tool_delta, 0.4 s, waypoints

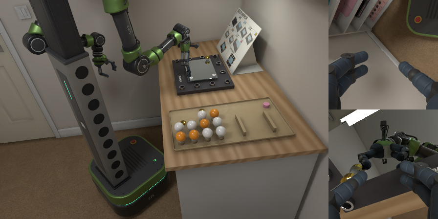R 51 723 1405, 0 100 0, -29 0 -96, 49, tips 0 -33 146, 12 33 146, -12 33 146. L -450 752 1447, 29 92 25, -70 39 -60, 46, tips 0 32 145, 12 -31 147, -12 -30 147. Base. Camera 1594, -7 61 79, 99 12 0

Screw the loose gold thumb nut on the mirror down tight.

R473467500500499499501t500499500i500500500m500501500 L499501500500500500501t500501500i500500500m500500500 B500500500
